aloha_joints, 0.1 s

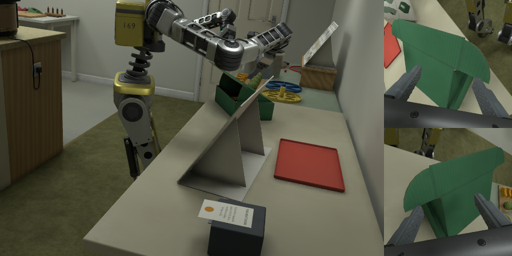R joints 67 45 -59 92 113 -93 -135, 420 -133 237, -30 58 -76, 7 81 59, 86. L joints 42 55 -31 111 107 -92 -120, 377 179 238, -13 -64 -76, -28 76 -59, 86. Torso joints 455. Base. Camera -36 -1641 542, 15 92 -36, 99 -12 10
[0.736, 0.961, -0.535, 1.933, 1.862, -1.612, -2.090, 0.79, 1.164, 0.790, -1.026, 1.614, 1.980, -1.616, -2.353, 0.78, 0.455, 0.000, 0.000, 0.000]

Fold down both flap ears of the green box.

[0.629, 1.004, -0.523, 2.008, 1.828, -1.531, -2.131, 0.79, 1.108, 0.850, -1.053, 1.700, 1.962, -1.538, -2.388, 0.78, 0.453, 0.000, 0.000, 0.000]
